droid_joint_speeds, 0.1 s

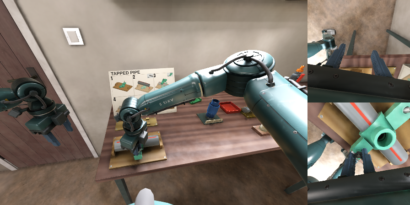R joints 105 4 -113 98 -76 67 25, 379 45 83, 0 0 -100, 90 -45 0, 17. L joints 90 69 -87 107 -89 93 -60, 426 340 136, -1 0 -100, 99 -15 -1, 60. Torso joints 357. Base. Camera 117 -5 502, 81 -5 -58, -6 -100 0

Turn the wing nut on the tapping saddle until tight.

[0.00, 0.00, 0.00, 0.01, -0.01, -0.01, 0.00, 0.72, 0.00, 0.00, 0.00, 0.00, 0.00, 0.00, 0.00, 0.45, 0.000, 0.000, 0.000, 0.00]
